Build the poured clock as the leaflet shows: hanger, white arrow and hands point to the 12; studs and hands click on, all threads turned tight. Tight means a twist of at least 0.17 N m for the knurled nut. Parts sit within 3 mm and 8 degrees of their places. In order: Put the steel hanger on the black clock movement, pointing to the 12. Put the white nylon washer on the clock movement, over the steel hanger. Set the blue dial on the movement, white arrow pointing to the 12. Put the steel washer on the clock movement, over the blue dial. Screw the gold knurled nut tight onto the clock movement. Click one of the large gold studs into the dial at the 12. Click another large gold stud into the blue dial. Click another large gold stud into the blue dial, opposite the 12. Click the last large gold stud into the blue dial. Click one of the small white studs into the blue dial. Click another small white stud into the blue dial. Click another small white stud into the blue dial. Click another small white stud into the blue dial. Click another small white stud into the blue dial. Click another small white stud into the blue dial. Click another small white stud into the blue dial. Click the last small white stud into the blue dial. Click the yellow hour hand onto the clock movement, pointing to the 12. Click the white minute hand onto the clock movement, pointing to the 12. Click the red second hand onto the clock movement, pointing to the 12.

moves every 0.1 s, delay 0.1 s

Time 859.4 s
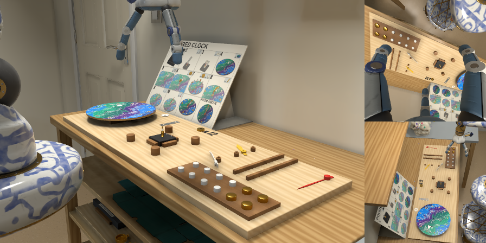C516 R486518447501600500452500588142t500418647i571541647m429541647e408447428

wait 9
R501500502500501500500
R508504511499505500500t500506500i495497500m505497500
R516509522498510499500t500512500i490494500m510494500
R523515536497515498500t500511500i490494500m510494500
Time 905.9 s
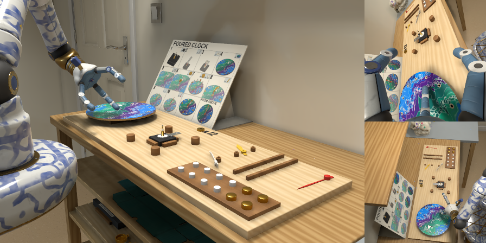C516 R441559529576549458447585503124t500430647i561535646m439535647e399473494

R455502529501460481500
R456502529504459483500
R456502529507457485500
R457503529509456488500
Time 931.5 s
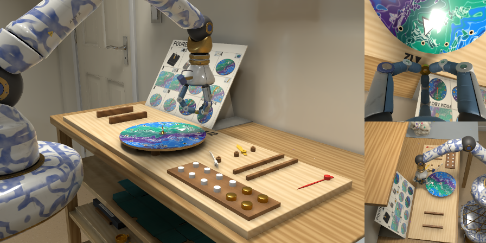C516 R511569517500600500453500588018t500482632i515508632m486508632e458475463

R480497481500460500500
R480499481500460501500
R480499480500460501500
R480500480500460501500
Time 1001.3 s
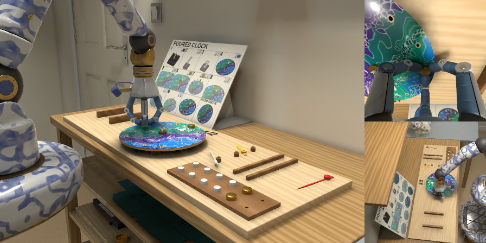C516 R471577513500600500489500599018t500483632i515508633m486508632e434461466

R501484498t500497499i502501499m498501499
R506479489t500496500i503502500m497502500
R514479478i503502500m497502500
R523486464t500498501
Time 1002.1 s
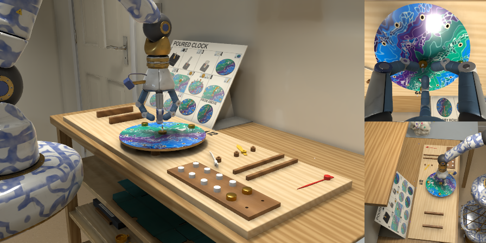C516 R485568491500600500489500599027t500478632i519510632m482511633e434455453

R532501447
R533501447500500500500
R533501448e514503489
R532502448
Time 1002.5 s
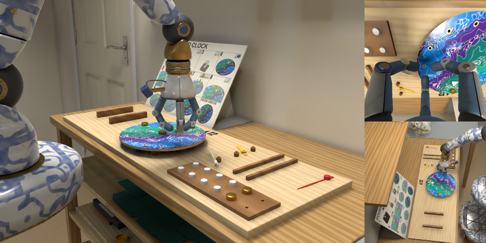C516 R498569468500600501489499599027t500478632i519510632m481511633e438455446

R532504448
R532505447
R532507448
R532507448
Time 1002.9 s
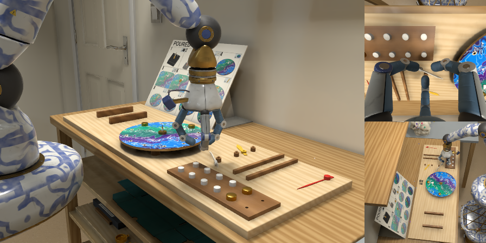C516 R511570445500600501489499599027t500478632i519510632m481511633e446458440

R532507448
R532507448
R531508450
R525513461
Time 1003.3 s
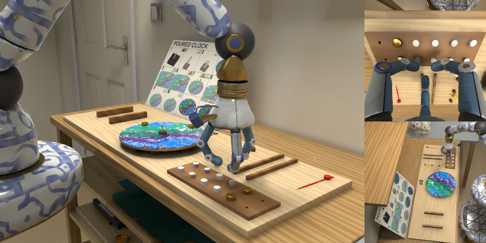C516 R524574423500600500489500599027t500478632i519510632m481511633e457464432

R517518473
R508518487
R502513496
R500507500
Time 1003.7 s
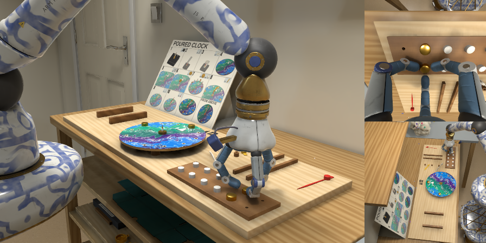C516 R530580413500600500489500599027t500478632i519510632m481511633e465471426

hold
hold
Rt500503500i498499500m502499500
Rt500505500i496498500m504497500
R500499500t500505500i496498500
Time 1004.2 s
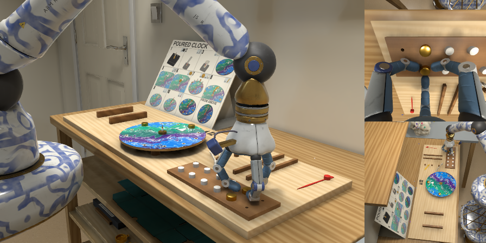C516 R530581413500600500489500599026t500479632i518510632m482511632e466472426

Rt500504500i496498500m504498500
Rt500504500i496498500m504498500
Rt500499500i499500500m501500500
Rt500505496i492495494m508495494
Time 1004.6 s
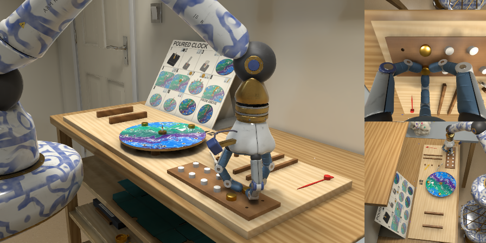C516 R530581413500600500489500599017t500484633i515508633m486508633e466472426

Rt500511491i484491486m516491486
Rt500516488i479488481m521488481
Rt500515490i480489483m520489483
hold
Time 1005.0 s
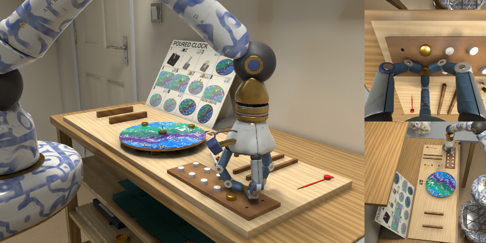C516 R530581413500600500489500599014t500485631i514508632m487507632e466472426

hold
hold
R500498500
R500495500
R499488501
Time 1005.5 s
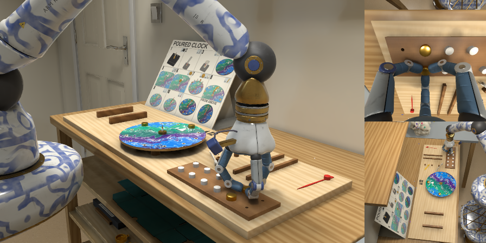C516 R530581413500600500489500599014t500485632i514508632m487508632e466471426

R497482503
R488479512
R476481523
R464488535
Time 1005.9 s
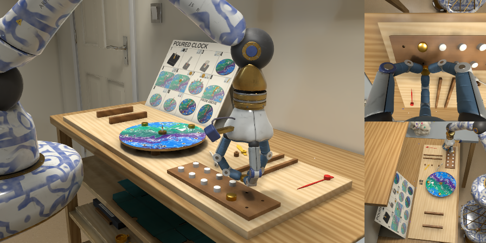C516 R528575415501600500489500599014t500485632i514508632m487508632e461467427

R457495542
R455498545
R454498545
R454498545
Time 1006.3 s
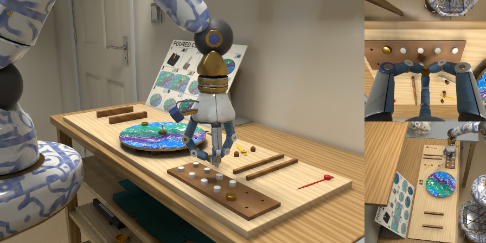C516 R512571432501600500489500599014t500485632i514508632m487508632e448458434

R453498545
R453498546
R454499545
R454499545
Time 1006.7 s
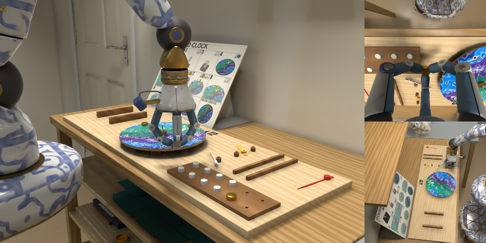C516 R493571451501600500489500599014t500485632i514508632m487508632e435452438

R455498545
R458498542
R463499536
R472501527
